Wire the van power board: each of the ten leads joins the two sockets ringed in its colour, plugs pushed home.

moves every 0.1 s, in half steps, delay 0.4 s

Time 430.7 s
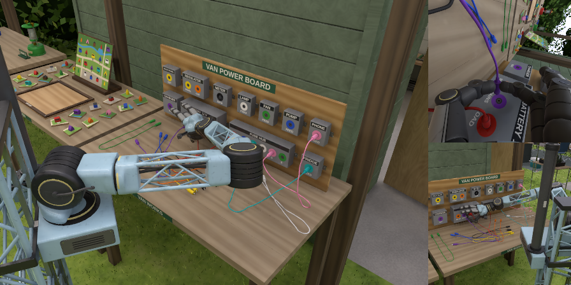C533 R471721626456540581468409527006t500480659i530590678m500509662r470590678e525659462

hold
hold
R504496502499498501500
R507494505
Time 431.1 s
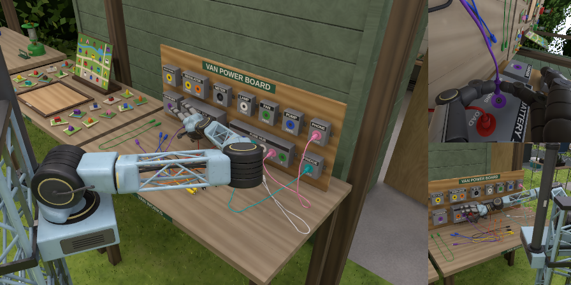C533 R471721626457540581468409527006t500480659i530593677m500509662r470592677e525659462

R510494508499498501500
R508494506499496501500
R508494506499496501500
R508494506
R507494507499498501500
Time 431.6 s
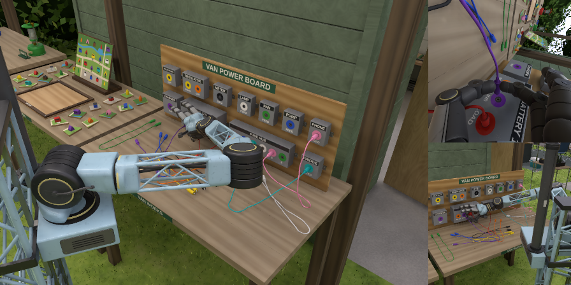C533 R472721626456540580468409528006t500480659i530594676m500509662r470594676e525659462

R507496507
R507500510500498500500
R504500510t500515491m500476484r500501500
R504500510t500514492m500478486r500500501
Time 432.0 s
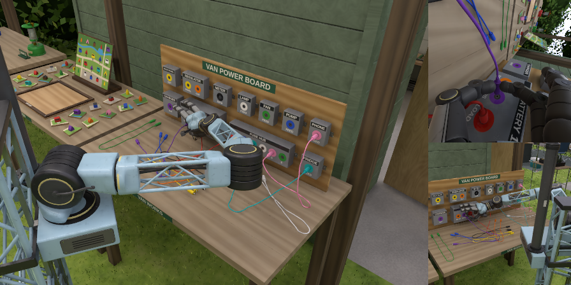C533 R474720628454541579468409528006t500480659i530594676m500509662r470594676e525661463

R505500509t500515491m500476484r500500501
R508500509t500518489m500473480r500499500
R509500510t500520488m500469477
R512498510t500522485m500467473r500500499
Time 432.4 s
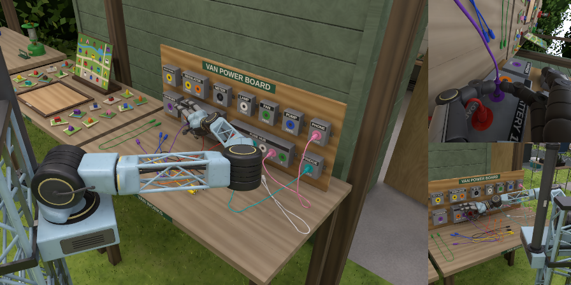C533 R475719630453541578468409528006t500480659i530594676m500509662r470594676e525662464

R514496509t500525483m500464469
R514496509t500527482m500462467
R512496510
R515496511t500527481
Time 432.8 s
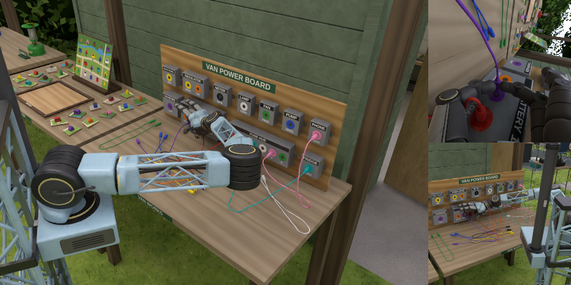C533 R476720631453541578468409528005t500480659i530594676m500509662r470593677e525663466

R516496512m500462466
R515498513
R515498513
R516498515
